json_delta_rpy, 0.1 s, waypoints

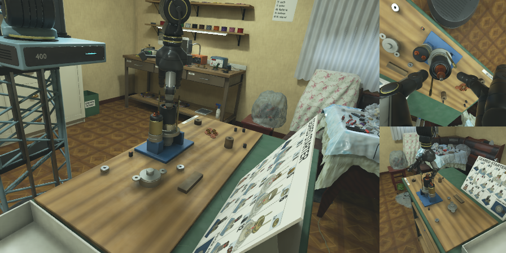R 550 121 204, -3 7 -100, -48 87 7, 67, tips 0 -46 172, 30 122 159, 0 44 174, -30 121 161. Base. Camera 913 -564 426, -35 86 -38, 91 41 10

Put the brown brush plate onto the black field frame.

{"arm": {"position": {"x": 5.0, "y": 10.8, "z": 29.4}, "rotation": {"roll": 0.0, "pitch": 0.2, "yaw": 0.0}, "thumb": {"thumb_x": 0.0, "thumb_y": -0.1, "thumb_z": -0.1}, "index": {"index_x": 0.0, "index_y": 3.4, "index_z": -3.3}, "middle": {"middle_x": 0.0, "middle_y": -0.7, "middle_z": 0.2}, "ring": {"ring_x": 0.0, "ring_y": 4.5, "ring_z": -4.4}}, "base": {"forward": 0.1, "left": 0.0, "turn_left": 0.0}}
